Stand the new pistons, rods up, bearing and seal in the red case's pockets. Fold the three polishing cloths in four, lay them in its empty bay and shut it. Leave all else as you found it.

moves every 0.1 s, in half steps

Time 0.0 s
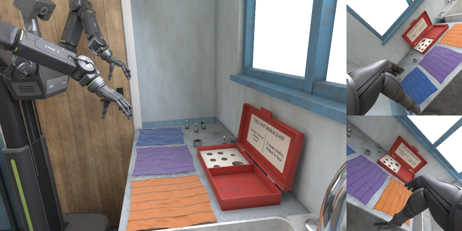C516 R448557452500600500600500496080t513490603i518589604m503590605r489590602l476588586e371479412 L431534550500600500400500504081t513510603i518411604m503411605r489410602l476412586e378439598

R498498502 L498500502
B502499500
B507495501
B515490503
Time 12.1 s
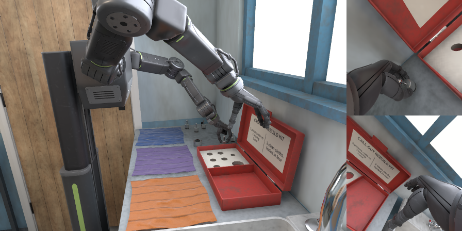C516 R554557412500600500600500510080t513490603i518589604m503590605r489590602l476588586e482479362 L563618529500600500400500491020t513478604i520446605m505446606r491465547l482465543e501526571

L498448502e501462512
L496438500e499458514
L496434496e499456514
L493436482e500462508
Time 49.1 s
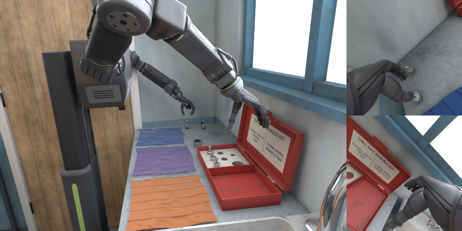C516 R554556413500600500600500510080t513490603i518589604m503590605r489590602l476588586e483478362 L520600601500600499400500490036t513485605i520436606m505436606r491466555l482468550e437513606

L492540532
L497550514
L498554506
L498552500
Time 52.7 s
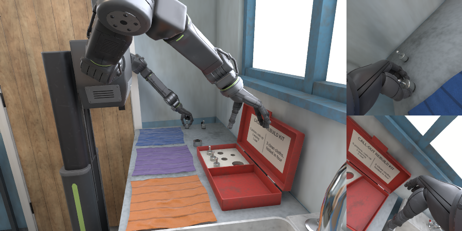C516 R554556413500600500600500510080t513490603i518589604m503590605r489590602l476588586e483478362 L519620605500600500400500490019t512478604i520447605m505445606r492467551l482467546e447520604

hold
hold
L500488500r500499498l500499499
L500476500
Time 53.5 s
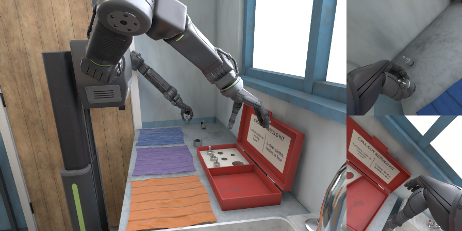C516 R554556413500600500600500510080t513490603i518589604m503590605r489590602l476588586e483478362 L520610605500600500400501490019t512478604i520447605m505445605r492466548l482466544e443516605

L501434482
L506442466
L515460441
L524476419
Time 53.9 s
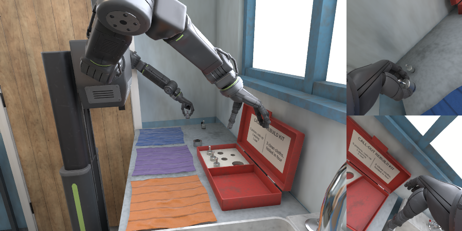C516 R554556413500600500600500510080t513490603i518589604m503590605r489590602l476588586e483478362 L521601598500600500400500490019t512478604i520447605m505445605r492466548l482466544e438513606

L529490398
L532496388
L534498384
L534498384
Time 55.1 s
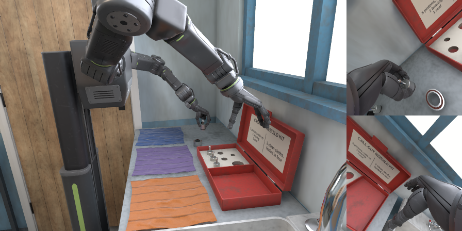C516 R554556412500600500600500510080t513490603i518589604m503590605r489590602l476588586e483479362 L538601540500600500400500490019t512478604i520447605m505445605r492466548l482466544e475522596

L532498384e595522433
L532496384e590520427
L532496384e588516419
L532498384e584514414
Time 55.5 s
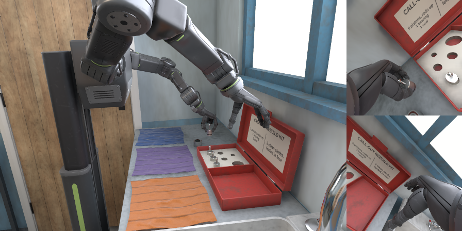C516 R554556412500600500600500510080t513490603i518589604m503590605r489590602l476588586e483478362 L543600523499600500400499490019t512478604i520447605m505445605r492466548l482466544e490526584

L532498384e577516408
L532498384e569518404
L532496386e561518403
L530498390e553514403
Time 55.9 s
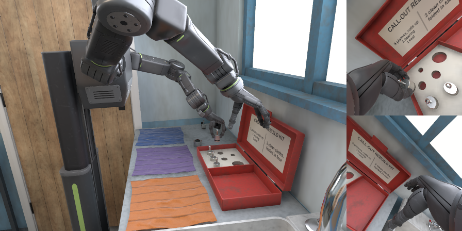C516 R554557412500600500600500510080t513490603i518589604m503590605r489590602l476588586e483479362 L550600500499600500400499490019t512478604i520447605m505445605r492466548l482466544e502529568

L527502402
L522508417
L515522441
L508536464
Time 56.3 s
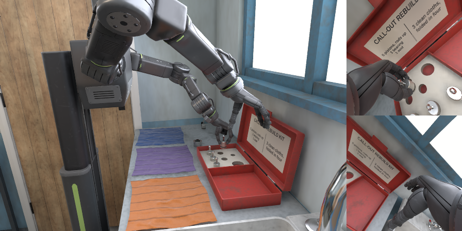C516 R554557412500600500600500510080t513490603i518589604m503590605r489590602l476588586e482479362 L554603486499600500400499490019t512478604i520447605m505445605r492466548l482466544e508532554

L503548484
L500550494
L498546500
L498536500
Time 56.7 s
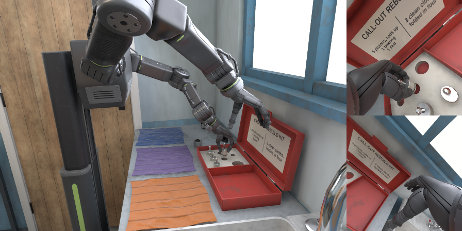C516 R554557412500600500600500510080t513490603i518589604m503590605r489590602l476588586e482479362 L554611485499600500400499490019t512478604i520447605m505445605r492466548l482466544e507537549

L498520502
hold
Li498510497m501509497r500499499l500499499
hold
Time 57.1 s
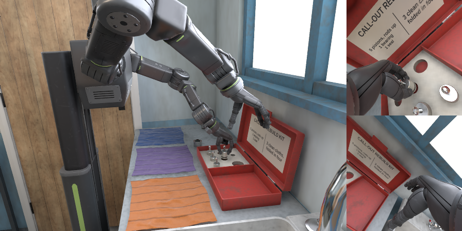C516 R554557412500600500600500510080t513490603i518589604m503590605r489590602l476588586e482479362 L554613485500600500400500490019t512478604i520447605m505445606r492465547l482466543e507539549

hold
hold
Lr499499500l500499500
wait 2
Lt501487497i499507498m499506498r500499500
hold
L498498504
hold
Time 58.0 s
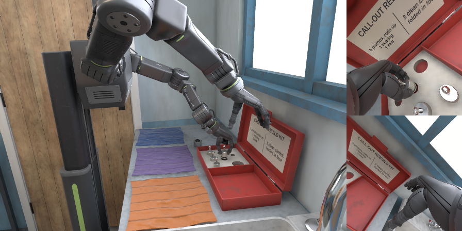C516 R554557412500600500600500510080t513490603i518589604m503590605r489590602l476588586e482479362 L554613485500600500400500490020t512478605i520447605m505445606r491464547l481465543e507539549

hold
hold
L498502500
L500506500e504498492
L500510500
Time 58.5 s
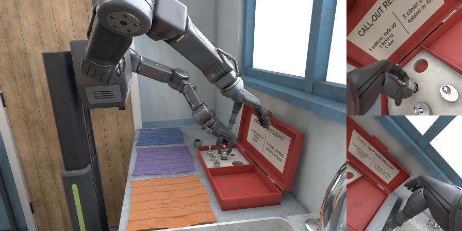C516 R554557412500600500600500510080t513490603i518589604m503590605r489590602l476588586e482479362 L554614485500600500400500490020t512478605i520447605m505445606r491464547l481465543e507539549

L500512502t502486496
L498512502
L498512502
L496514502i498508497m500507497
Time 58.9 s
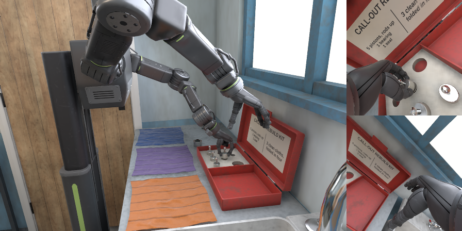C516 R554557412500600500600500510080t513490603i518589604m503590605r489590602l476588586e482479362 L555616485500600500400500490020t513478604i520447606m505445606r491464547l481465543e507539548

L498514502t501485496
L498512500
L498510502
L498506502t501486496i499507498m500506498
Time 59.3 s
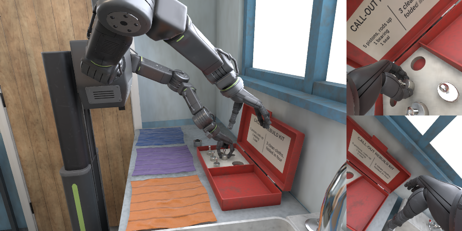C516 R554557412500600500600500510080t513490603i518589604m503590605r489590602l476588586e482479362 L555618485500600500400500490020t513478605i519447605m506445606r491464547l481465543e506541547

hold
L498500502
hold
hold
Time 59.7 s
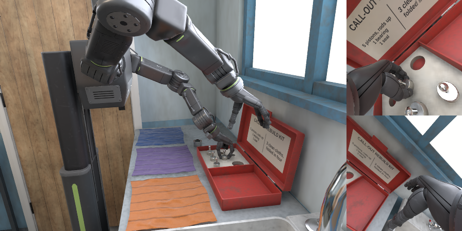C516 R554557412500600500600500510080t513490603i518589604m503590605r489590602l476588586e482479362 L555619485500600500400500490020t513478604i520447605m506445606r491464547l481465543e506541547

Lt500493498i499504499m500503499
Lt499500500i500501500m500501500
Lt500501500i500499500m500499500
Lt500501500i500498500m500498500
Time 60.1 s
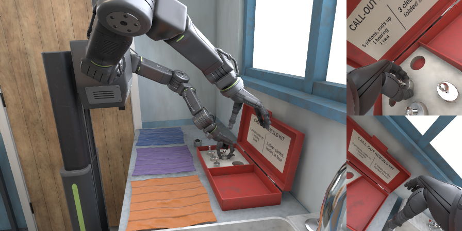C516 R554557412500600500600500510080t513490603i518589604m503590605r489590602l476588586e482479362 L555619485500600500400500490023t513481605i520445605m506444606r491464547l481465543e506541547

Lt500501500i500497500m500497500
Lt500502500i500497500m500497500
Lt500506500i500493500m500493500r500502502l501502502
Lt500504500r500501503l500501502
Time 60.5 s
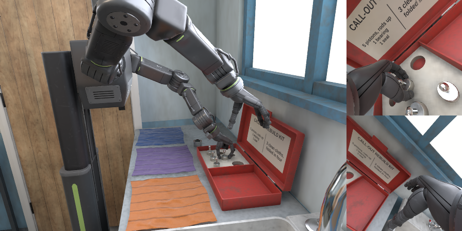C516 R554557412500600500600500510080t513490603i518589604m503590605r489590602l476588586e482479362 L555619485500600500400500490033t513484605i520440605m506438606r491465548l482466544e506541547

Lt500502500m500497500r500502505l500501503
Lm499499499r500500504
Lt500499500r500500502l501502503
Lr500500502l501501503
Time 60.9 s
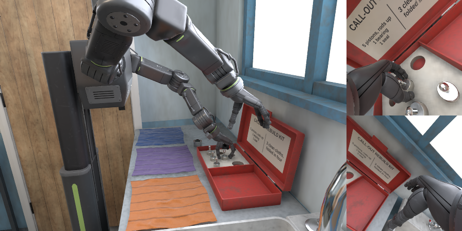C516 R554557412500600500600500510080t513490603i518589604m503590605r489590602l476588586e482479362 L555619485500600500400500490035t513485605i520437605m505436605r491465552l482467547e506541547

Ll501501502
Lr500500502
Ll500500501
Lr500500501l500500501
hold
L498490502l500500501
L498476502
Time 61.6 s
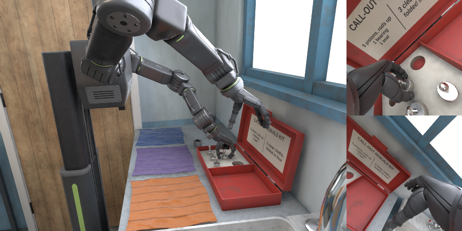C516 R554557412500600500600500510080t513490603i518589604m503590605r489590602l476588586e482479362 L555618485500600500400500490035t513484605i520437605m505436605r491466555l482468550e506541547

L498458502
L498446502
L496436504e511462515
L497434510
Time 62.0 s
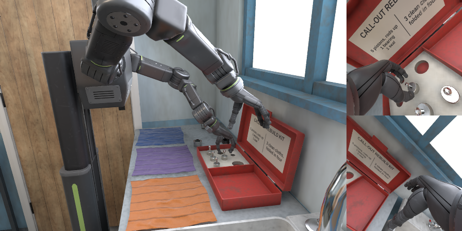C516 R554557412500600500600500510080t513490603i518589604m503590605r489590602l476588586e482479362 L555612485500600499400500490035t513484605i520437605m505436605r491466555l482468550e507537550

L494446532
L493462558
L491476587
L489486605e468474584
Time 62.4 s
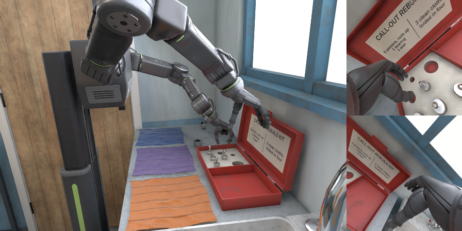C516 R554557412500600500600500510080t513490603i518589604m503590605r489590602l476588586e483478362 L554603493500600500400500490035t513484605i520437605m505436605r491466555l482468550e506532559

L488492615e461472588
L488494619e454472586
L486496621502500500500e446476585
L486496621e442474581
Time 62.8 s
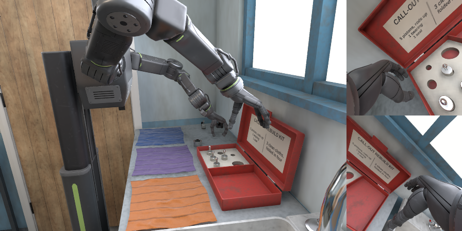C516 R554557412500600500600500510080t513490603i518589604m503590605r489590602l476588586e482479362 L553602513500600500400500490035t513484605i520437605m505436605r491466555l482468550e498527574

L486496621
L486496621
L488494621500500500500
L488494621
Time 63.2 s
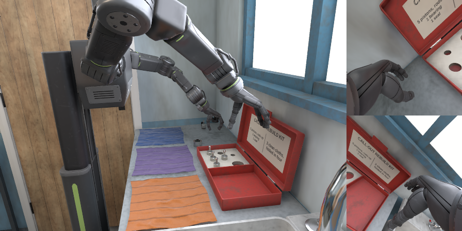C516 R554556412500600500600500510080t513490603i518589604m503590605r489590602l476588586e482479362 L551601534500600500400500490035t513484605i520437605m505436605r491466555l482468550e487523587

L488494621e435476551
L486496619e438470545
L486496619
L488494619
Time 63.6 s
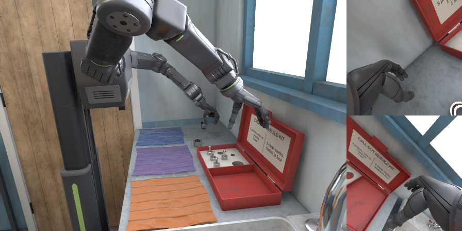C516 R554556412500600500600500510080t513490603i518589604m503590605r489590602l476588586e482479362 L549601554500600500400500491035t513484605i520437605m505436605r491466555l482468550e476519595

L488494619
L488494619
L486496619
L488494619
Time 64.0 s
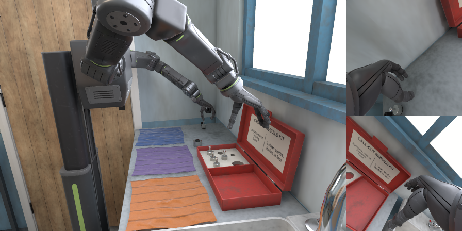C516 R554556412500600500600500510080t513490603i518589604m503590605r489590602l476588586e483479362 L548600574500600500400500491035t513484605i520437605m505436605r491466555l482468550e466516600

L488494617e473484511
L490496611e482482507
L491502595e486492505
L492514575e498502500
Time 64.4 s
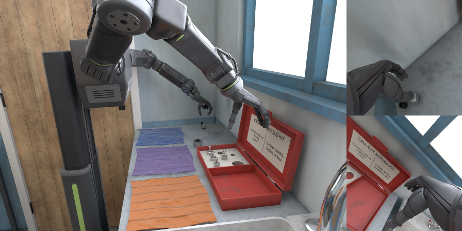C516 R554556412500600500600500510080t513490603i518589604m503590605r489590602l476588586e483478362 L546600593500600500400500491035t513484605i520437605m505436605r491466555l482468550e462514602

L493530550e504516498
L495540528e516518493
L497550512
L498552502
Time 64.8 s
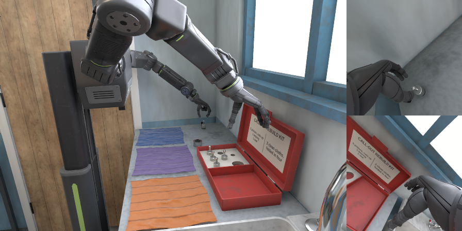C516 R554556413500600500600500510080t513490603i518589604m503590605r489590602l476588586e483479362 L546606600500600500400500490035t513484605i520437605m505436605r491466555l482468550e463516601

L498550498
L498546498
L498542498
L498540500
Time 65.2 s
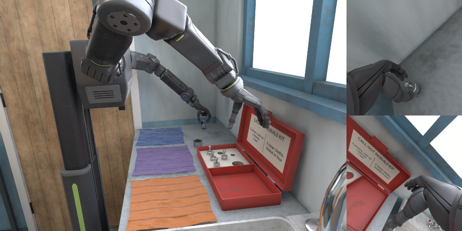C516 R554556412500600500600500510080t513490603i518589604m503590605r489590602l476588586e483479362 L546615600500600500400500490035t513484605i520437605m505436605r491466555l482468550e467521600

L498534498
L498528500
L498518498
hold
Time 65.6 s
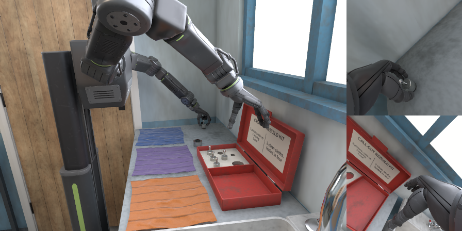C516 R554556412500600500600500510080t513490603i518589604m503590605r489590602l476588586e483479362 L546620600500600500400500490035t513484605i520437605m505436605r491466555l482468550e469524598

hold
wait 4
L498498498
L498498496
hold
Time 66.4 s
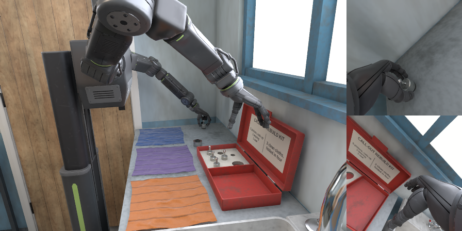C516 R554556412500600500600500510080t513490603i518589604m503590605r489590602l476588586e483478362 L546620600500600500400500490035t513484605i520437605m505436605r491466555l482468550e469525598

hold
hold
Lt500497500i500503500m500502500
Lt500495500i500505500m500504500
Lt500495500i500505500m500504500
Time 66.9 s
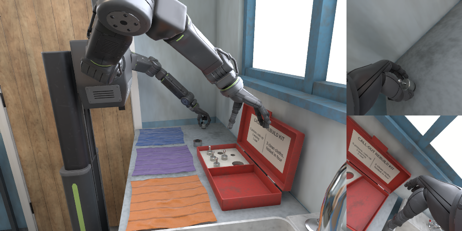C516 R554556412500600500600500510080t513490603i518589604m503590605r489590602l476588586e483478362 L546620600500600500400500490028t513481605i520441605m505439605r491466555l482468550e469525598

Lt500495500i500505500m500504500
Lt500496500i500505500m500504500
Lt499500500i500506500m500504500
Li500501500m500504501
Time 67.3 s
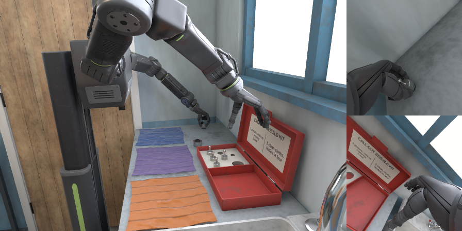C516 R554556412500600500600500510080t513490603i518589604m503590605r489590602l476588586e483478362 L546620600500600500400500490023t512480605i520445606m505444605r491466555l482468550e469525598

Lm500505500
Lm500503500
Lt501491498i499506498m500502498
Lt501485497i499509498m500504498r500500498l501500498
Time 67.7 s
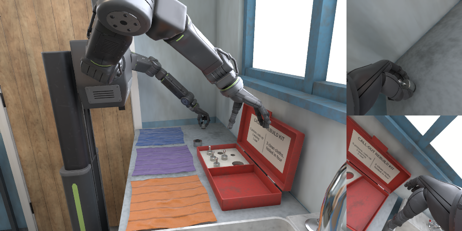C516 R554556412500600500600500510080t513490603i518589604m503590605r489590602l476588586e483478362 L546620600500600500400500490022t512480605i520446605m505445606r491466555l482468550e469525598

Lt501486497i499507498
Lt501486496i499507498m500506498r500500498
Lr500500498l501500498
Li499508498r500500498
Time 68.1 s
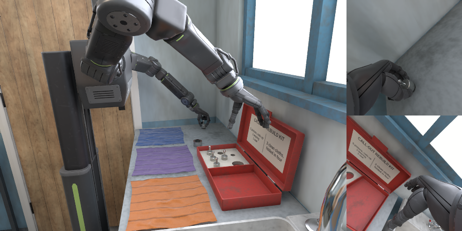C516 R554556412500600500600500510080t513490603i518589604m503590605r489590602l476588586e483478362 L546620600500600500400500490020t512479604i520446605m505445605r492466552l483468547e469525598

Lt502486497r500500498l500500498
hold
Lt502485496m500507497r500500498l500500498
Lr500500498
Lr500500498l500499498
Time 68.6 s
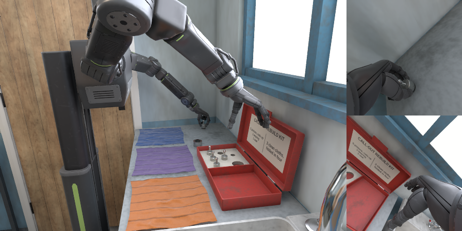C516 R554556412500600500600500510080t513490603i518589604m503590605r489590602l476588586e483478362 L546620600500600500400500490020t512479605i520447606m505445605r492466549l482468545e469525598

Lr500499498
L498492498
L498484498
L498468498t503484495i499509497r500499499l500499499
